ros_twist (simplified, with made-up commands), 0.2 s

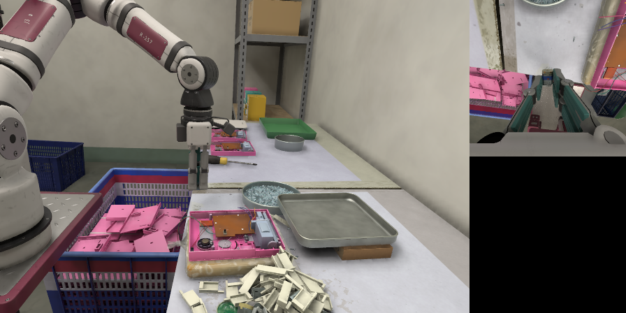R 670 195 822, -1 -1 -100, 18 -98 0, 18. Camera 720 -467 1110, 5 94 -32, 100 -4 4

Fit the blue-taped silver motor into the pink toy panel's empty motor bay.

twist: {linear: {x: 0.002, y: -0.011, z: 0.011}, angular: {x: -0.01, y: 0.01, z: 0.48}}
gripper: {position: 0.009}
